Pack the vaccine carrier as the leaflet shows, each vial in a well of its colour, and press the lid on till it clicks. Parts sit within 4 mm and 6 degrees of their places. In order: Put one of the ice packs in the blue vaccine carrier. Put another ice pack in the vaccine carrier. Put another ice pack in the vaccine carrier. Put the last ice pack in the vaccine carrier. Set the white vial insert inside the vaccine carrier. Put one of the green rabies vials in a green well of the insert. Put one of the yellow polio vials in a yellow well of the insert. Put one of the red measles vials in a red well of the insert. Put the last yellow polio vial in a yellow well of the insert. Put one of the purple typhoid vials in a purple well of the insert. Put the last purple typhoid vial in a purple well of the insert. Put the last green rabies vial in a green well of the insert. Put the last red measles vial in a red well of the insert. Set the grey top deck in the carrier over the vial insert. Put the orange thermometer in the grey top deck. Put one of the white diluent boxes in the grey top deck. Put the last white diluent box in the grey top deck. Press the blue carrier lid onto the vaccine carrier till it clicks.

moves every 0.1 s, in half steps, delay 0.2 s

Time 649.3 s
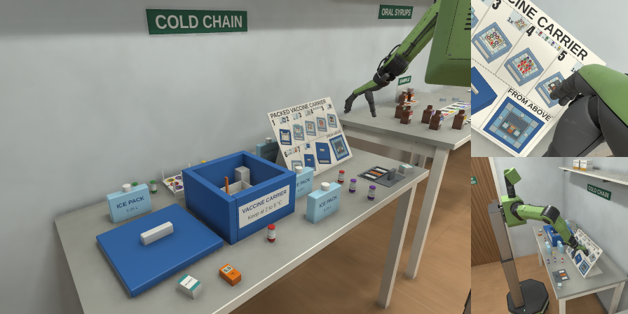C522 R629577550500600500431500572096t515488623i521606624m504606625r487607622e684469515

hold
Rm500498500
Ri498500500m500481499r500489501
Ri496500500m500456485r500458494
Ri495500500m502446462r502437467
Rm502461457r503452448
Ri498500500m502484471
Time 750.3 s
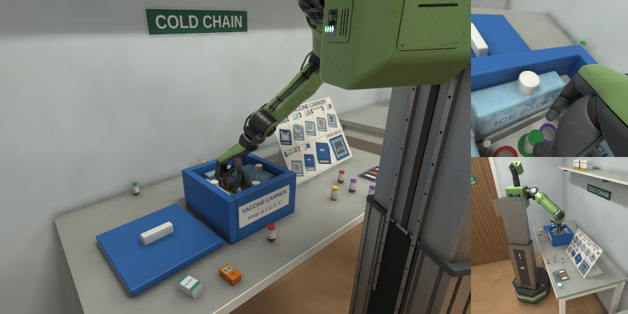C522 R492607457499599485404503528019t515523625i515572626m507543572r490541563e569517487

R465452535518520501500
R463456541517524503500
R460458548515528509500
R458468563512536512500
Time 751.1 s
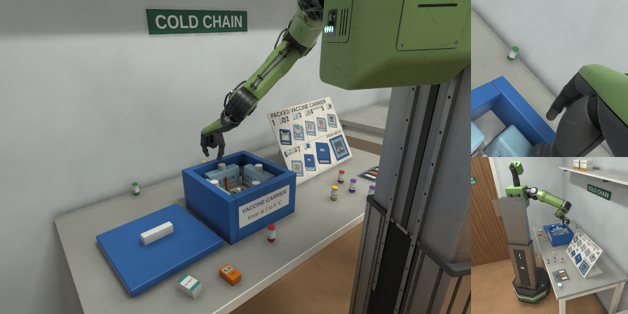C522 R476590480493599509423489563020t515522624i515572626m507543574r490540566e551505495

R468546620502558514500
R474554613499558512500
R476554607498558510500
R478552606495562513500
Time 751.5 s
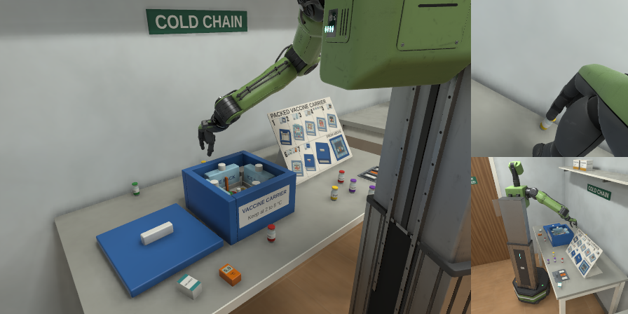C522 R470595502487598515452480585020t515522624i515572626m507543574r490540566e552519489

R479548606491566519500
R484538595489566529500
R487528578489562538500
R494516555491548535500
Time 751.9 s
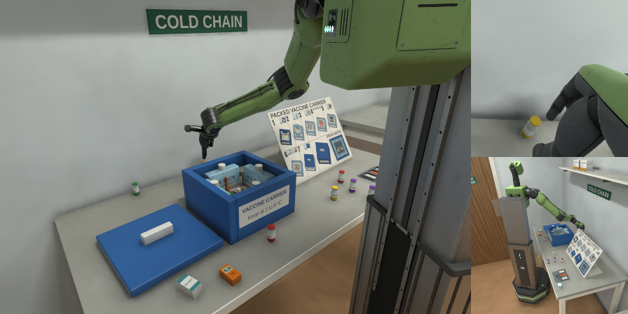C522 R464608526484597517502483599020t515522624i515572626m507543574r490540566e536535476

R499508531495530524500
R500500515499514512500
R500498504500506504500
R500498500
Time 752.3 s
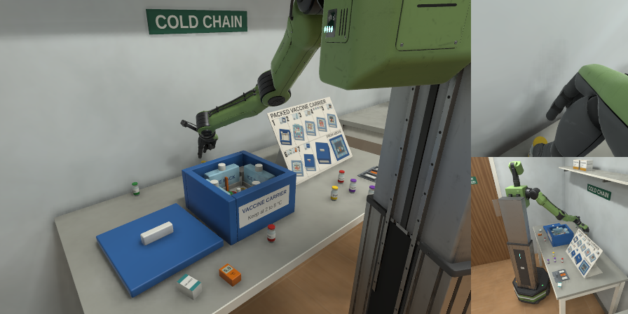C522 R462612536469593519534492594020t515522624i515572626m507543574r490540566e528536474

hold
R502500499
R500510500498498501500
R500524500496496500500
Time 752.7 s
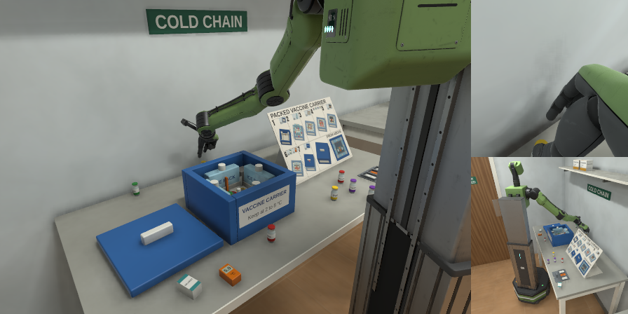C522 R462611537469593519535492593020t515522624i515572626m507543574r490540566e528536474

R501538502493496499500
R501544502492496501500t500504500i500495500
R500538500492498501500t500505500i500494500
R500524500494498501500t500505500i500494500
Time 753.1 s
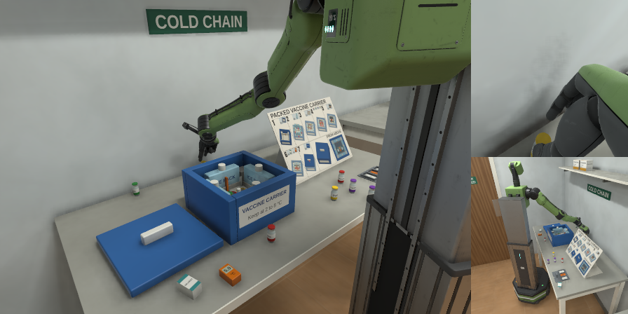C522 R462617537468594515533496594020t515523624i515572626m507543574r490540566e525537472

R499512498t500505500i500494500
Rt500504500i500494500
Rt500504500i501493500
Rt500500499i500497500
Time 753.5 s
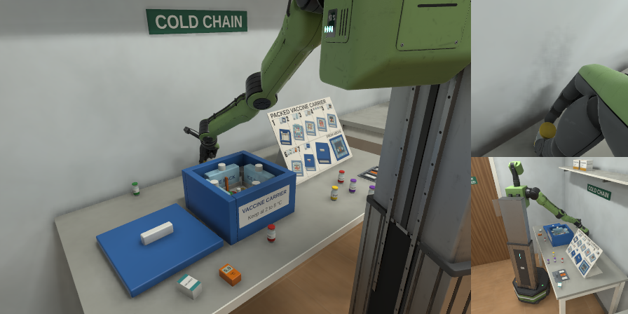C522 R462622537468594511532500595009t515529625i515564626m507543574r490540566e518537468

Rt500505499i501494498
Rt501510497i502491496m500500498r500500497
Rt501513497i502489496m500500497
Rm500500497r500500497
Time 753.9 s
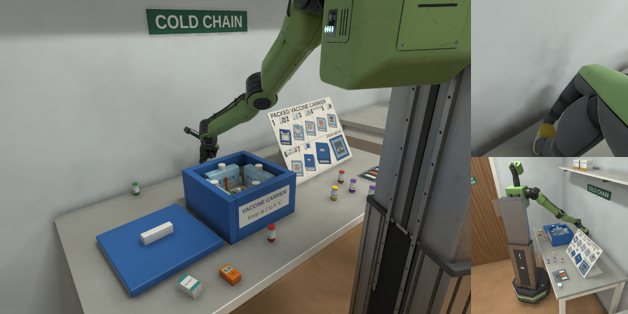C522 R462622537468594511532500595007t515529624i516561625m507543573r490540565e519537468

R500498500m500500497r500500497
R500490500502502499500m500500497
R501482497504502500500m500500497r500500497
R500478489504496500500
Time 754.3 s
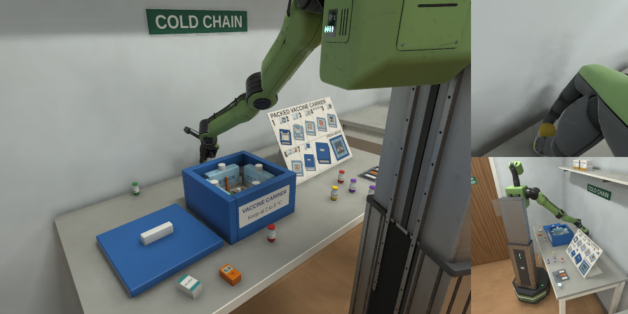C522 R462621537468594512532499595006t515531624i516561625m507543569r490540561e519537469

R496478477506486499500m500500497r500501497
R496482467507472501500
R498488461505460502500m500500497r500501498
R503494459503450503500
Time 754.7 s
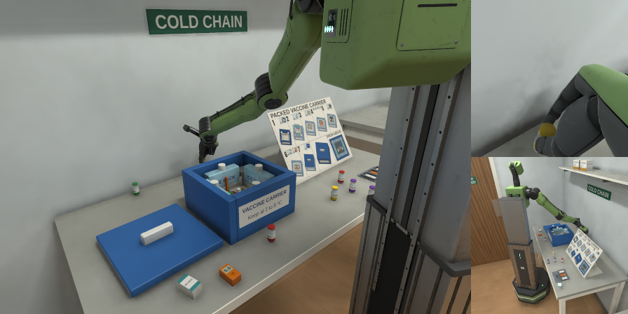C522 R461617534467593514526495596006t515531624i516561625m507543566r490541558e526538471

R509494461503446503500
R511490462503446503500t502511497m500501499r500501499
R511486462502446504500
R511480462501444502500
